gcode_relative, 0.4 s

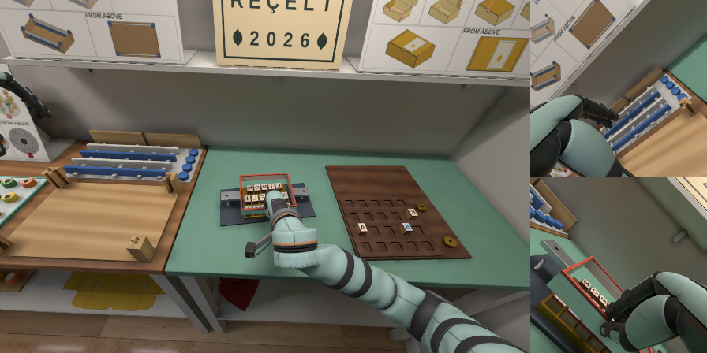R 540 -80 60, 46 0 -89, 89 0 46, 0, tips 15 33 104, 21 44 106, 6 44 105. L 523 304 328, 0 0 -100, -100 0 0, 81, tips 13 10 103, 18 -89 104, 3 -90 105. Base. Camera 207 -11 508, 70 -11 -70, -13 -99 3

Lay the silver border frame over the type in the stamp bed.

T1 G91 G1 X1.1 Y-1.8 Z-8.9 A-0.7 B2.4 C-0.1 S0.0
